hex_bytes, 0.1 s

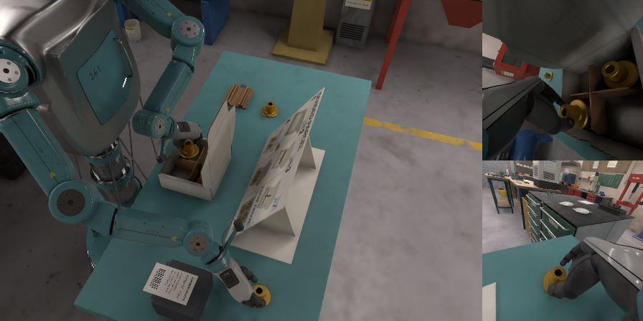R 30 1015 392, 47 87 16, 32 0 -95, 28, tips 15 17 124, 15 77 126, 6 43 74. L -175 976 841, -15 94 31, -90 0 -44, 14, tips 15 -27 124, 15 -68 125, 6 -45 63. Base. Camera 1057, -1 78 62, 100 1 0

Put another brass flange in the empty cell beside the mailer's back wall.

800800800800800800B36800800800800800800800800800830801885800800800FFF800800800800800800800800800800800800
